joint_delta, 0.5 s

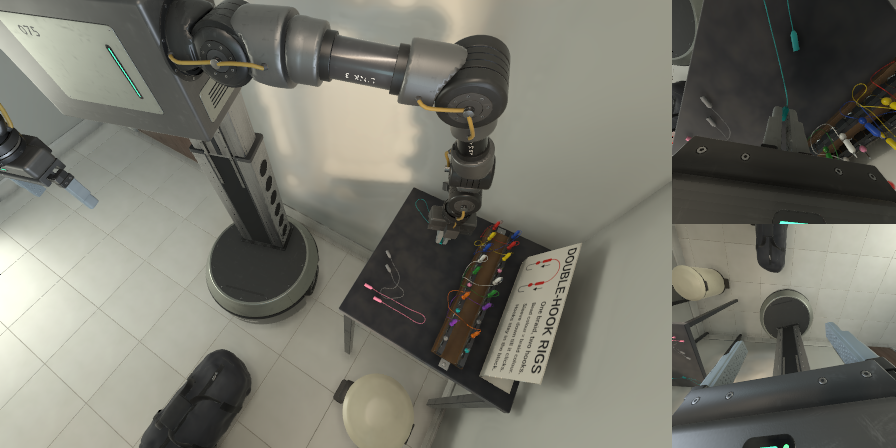R joints 114 4 -92 136 -72 16 -135, 313 -47 1188, 0 0 -100, 0 -100 0, 110. L joints 7 92 -105 83 11 9 94, 46 721 854, 5 0 -100, -5 100 0, 8. Torso joints 891. Base. Camera 524 557 1689, -47 -15 -87, -25 97 -3

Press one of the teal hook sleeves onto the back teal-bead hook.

L586513674523114454263497
